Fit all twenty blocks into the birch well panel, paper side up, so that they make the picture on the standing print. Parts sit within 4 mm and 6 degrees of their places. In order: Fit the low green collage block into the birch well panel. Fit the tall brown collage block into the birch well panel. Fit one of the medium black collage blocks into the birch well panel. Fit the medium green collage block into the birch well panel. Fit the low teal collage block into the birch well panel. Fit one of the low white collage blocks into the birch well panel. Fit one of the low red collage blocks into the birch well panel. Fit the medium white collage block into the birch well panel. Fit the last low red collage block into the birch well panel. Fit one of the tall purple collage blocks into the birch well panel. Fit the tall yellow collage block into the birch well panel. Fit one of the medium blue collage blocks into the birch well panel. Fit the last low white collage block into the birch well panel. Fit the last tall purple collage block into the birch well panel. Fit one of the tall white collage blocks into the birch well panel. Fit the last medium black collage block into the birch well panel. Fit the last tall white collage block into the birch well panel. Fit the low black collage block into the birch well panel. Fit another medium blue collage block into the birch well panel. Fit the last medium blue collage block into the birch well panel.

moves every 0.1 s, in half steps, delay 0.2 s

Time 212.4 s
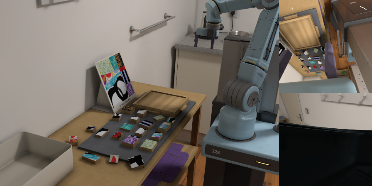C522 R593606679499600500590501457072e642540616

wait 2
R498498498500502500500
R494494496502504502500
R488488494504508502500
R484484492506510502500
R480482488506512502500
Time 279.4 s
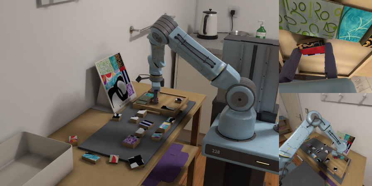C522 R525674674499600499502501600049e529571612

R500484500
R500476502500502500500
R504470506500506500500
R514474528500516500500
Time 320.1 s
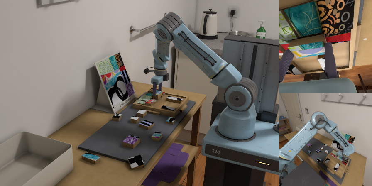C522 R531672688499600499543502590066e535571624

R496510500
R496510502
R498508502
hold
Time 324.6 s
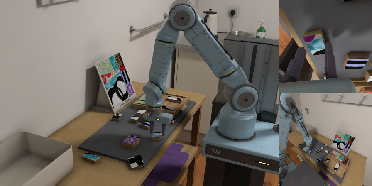C522 R520680584500600499408501540040e540550575

R500502500
hold
hold
hold
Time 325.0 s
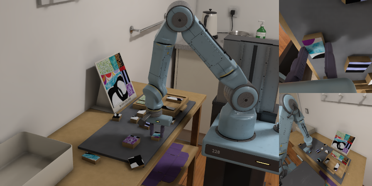C522 R520681585500600499408501540033e539551576

hold
R500500500500500500490
hold
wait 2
R500496500
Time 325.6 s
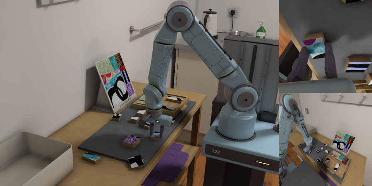C522 R520681585500600499408501540032e539551576

R500484500
R500470500500502500500
R500448504500512500500e544466474
R502434514500526500500e556460474
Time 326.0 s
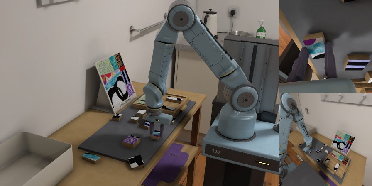C522 R520677585500600499408501540032e542548574

R508440550500546500500
R511458586502564500500
R511480610500576500500
R515494616500578500500
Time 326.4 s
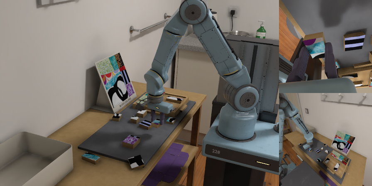C522 R521665595500600499426501567032e551542572

R515500616500576500500
R515500616502578500500
R515500616502578500500
R515500618500578500500e470528554
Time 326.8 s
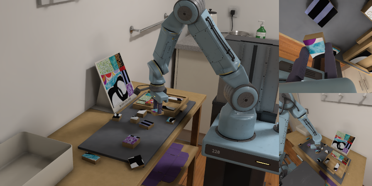C522 R524664620500600499476501597032e546545582

R515500614500574500500
R515502608500568500500
R511508590502548500500
R511512574502526500500
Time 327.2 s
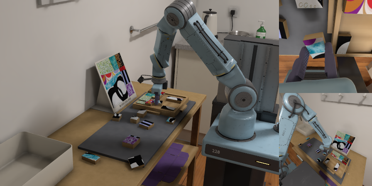C522 R527665645499600498532502595032e539552593

R508516548500510500500
R504518524
R502514508
hold
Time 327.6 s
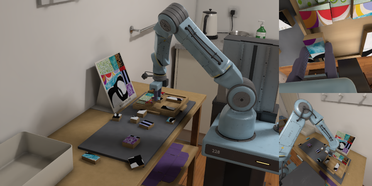C522 R529668656499600498543502590032e535558601

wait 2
R498502500
R498504500502498502500
R498508500
R500508500
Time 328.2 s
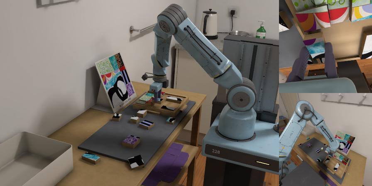C522 R528669657499600499543501590032e535558601

R500510500
R500510500
R500510500
R500508500
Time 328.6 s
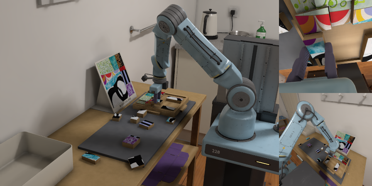C522 R528671657498600499542501591032e534559602

R500508500
R500510500
R498510500
R500508498
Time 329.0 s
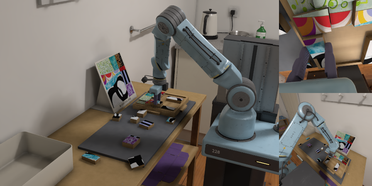C522 R528673657498600500542501591032e534560603

R500508498
R500510498
R498510498
R500506498
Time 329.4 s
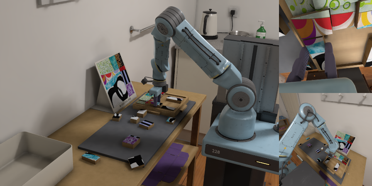C522 R528675656498600499542501591032e533562604

hold
hold
R500502500500500500510
R500502500500500500506
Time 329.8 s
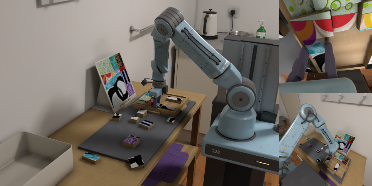C522 R528676656498600500542501591032e533562604

hold
hold
hold
R500496500
R500486502
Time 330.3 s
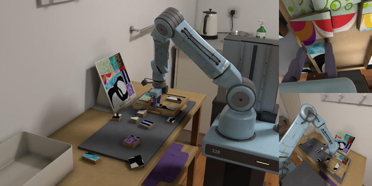C522 R528676656498600500542501591038e532562604

R502470502
R496464482500498498500
R486468448502494498500e514468448
R477478416504490498519
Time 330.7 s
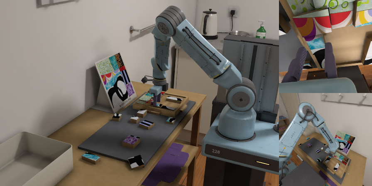C522 R528671655499600499542501591038e534559601

R473486394506484498500
R471494384508480494500
R471496382508478494500
R471496382508478494500
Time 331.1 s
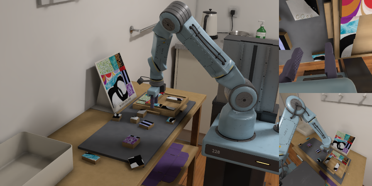C522 R523668634501600504531496595057e536553582

R471496382508476492500
R469496380508476492500e521504386
R471498380508476492500e527508390
R471496382508478492500e529514390
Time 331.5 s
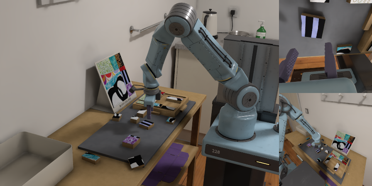C522 R516667607505599511514489598057e540553557

R469496380508478492500e533520392
R471496382508476490500e535524400
R471498384506476490500
R469498382506478490500
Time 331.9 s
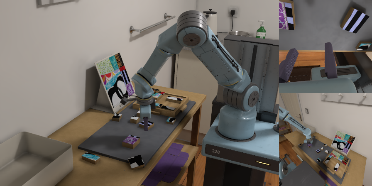C522 R511666581509598518495482598057e547556534

R469496380506478490500
R469496380506478490500
R469498386504480492500
R471508400504486494500
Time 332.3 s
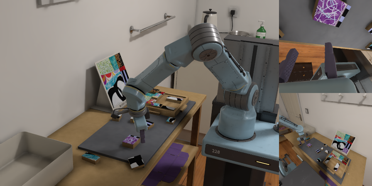C522 R504665555513596525477478595057e555563517

R477524418502492496500e498536468
R484534446
R492534474
R498524492
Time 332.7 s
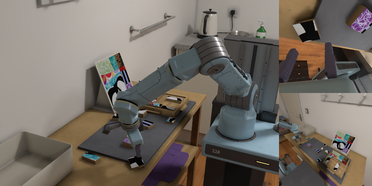C522 R500669537514595528470478593057e556571509

R500510500
hold
R500500500
hold
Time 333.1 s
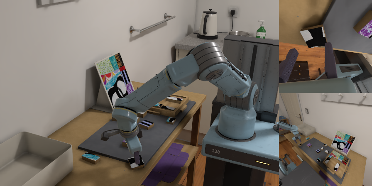C522 R499672536514595527470478593057e555573508

R502508502
R504520508502502500500
R506528510
R506530510
R506526508
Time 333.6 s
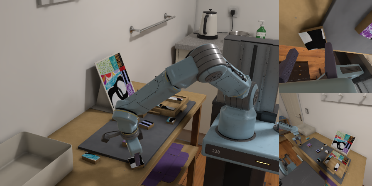C522 R500675537515595528471477593057e554575507

R504524508
R502516504
R500508502
R500502500500500500488
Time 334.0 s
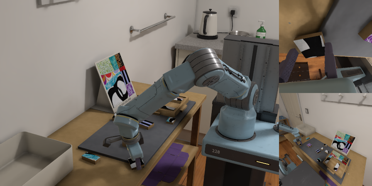C522 R501681539515595528471477593057e552578506

hold
R500500500
hold
hold
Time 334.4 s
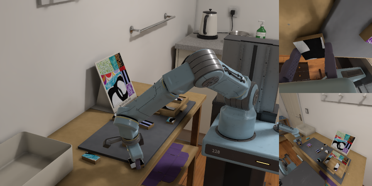C522 R501681539515595528471477593050e552578506

hold
R500500500500500500490
hold
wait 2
R500492498
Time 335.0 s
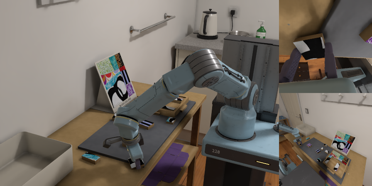C522 R501681539515595528471477593049e552578506

R498478496
R498456496
R498434500498498500500
R506430528496494498500
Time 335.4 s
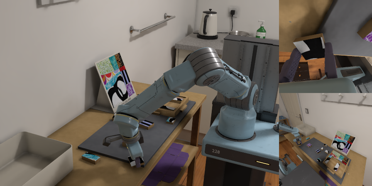C522 R501677538515595528471477593049e554575507

R519444568494488498500
R527466600492482498500
R533488614490478498500e481440584
R531500616490478498500
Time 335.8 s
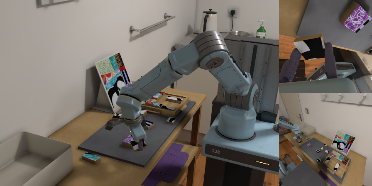C522 R504664551513596525462482591049e556562517

R531502616488476498500
R533502614488476498500
R533504616490476500500
R531504616490476500500
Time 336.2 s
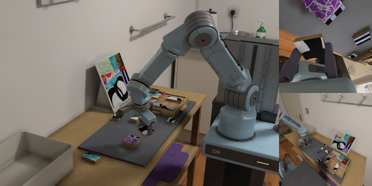C522 R511665577510598518446490584049e550552538

R531502614490476500500e481478610
R531500614490476500500e483488594
R533502612490476500500e479498582
R531502614490476502500e479504580
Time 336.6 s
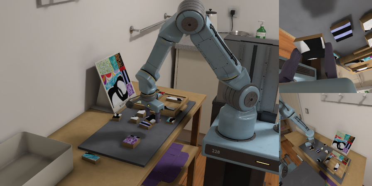C522 R517665602506599512432495573049e545547561

R531502610490476502500e481508580
R531502608492476502500e491506592
R529504608492476502500e501504606
R531504610492476502500e509506610
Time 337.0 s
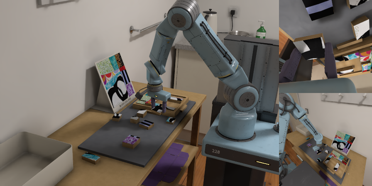C522 R523666626502600506420499560049e542548580

R533504612492478502500e513510606
R533504608494480502500e513516598
R527510592496488502500
R521516572498494502500
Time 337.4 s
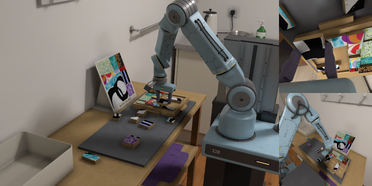C522 R530667650500600500411500546049e544550603

R514520544
R508518524
R502512508
R500504502
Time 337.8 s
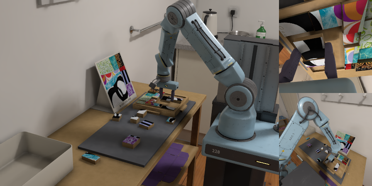C522 R533671661499600499410500544049e544555613

hold
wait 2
R500504498498500500500
R498506498498498502500
R498508500
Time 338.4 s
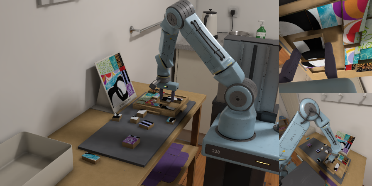C522 R533671662499600499410500544049e544555614

R500508500
R500510500
R500510500
R500510500
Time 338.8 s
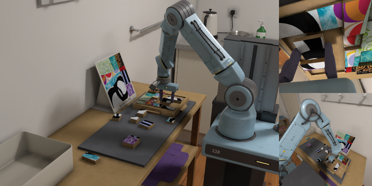C522 R533673662498600498410499543049e544556615

R500508498
R500508500
R500508500
R498510498
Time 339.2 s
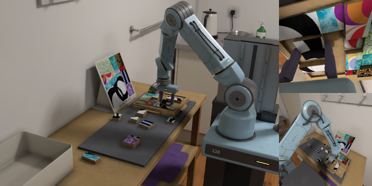C522 R533675661498600498410499543049e543557616

R498510496
R498508498
hold
R500502500
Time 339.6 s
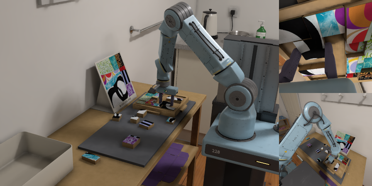C522 R533677661498600498410499543049e543558617

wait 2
R500502498
R500502498500500500510
R500502498500500500506
hold
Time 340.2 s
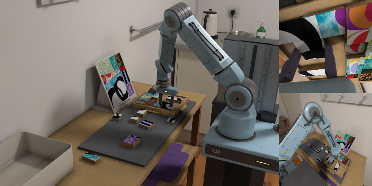C522 R533677661498600498410499543049e542558617

hold
R500498500
R498496500
R498492502
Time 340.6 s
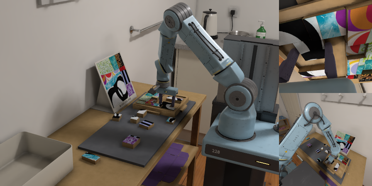C522 R533677661498600498410499543055e542558617

R498478502
R496464496500504500500
R486462466500514500500
R473472432500528500517
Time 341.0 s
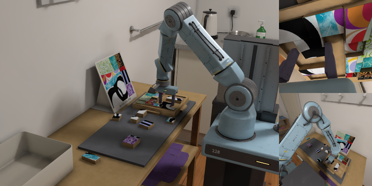C522 R533674661498600498410499543055e543556614

R461486402500548498500
R455494386500566498500
R453500380500572500500
R453502380500574500500
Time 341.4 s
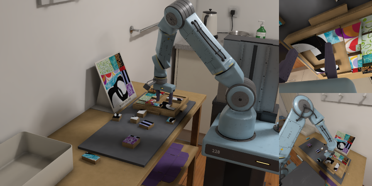C522 R526669645499600498425500566069e539552594

R453502380500576500500
R455502380500574500500
R455500382500574500500e499520376
R453500380498574500500e507526374
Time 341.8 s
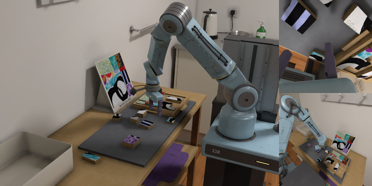C522 R516669618499600499472501596072e535555567

R453502382500572500500e513534376
R455504386500568500500e519540380
R461508402500548500500e517538404
R469516422500526500500
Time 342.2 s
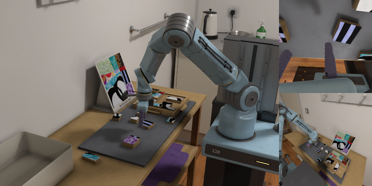C522 R506669592500600499527501596072e538562539

R478522450500512500500
R488526476
R496516494
hold
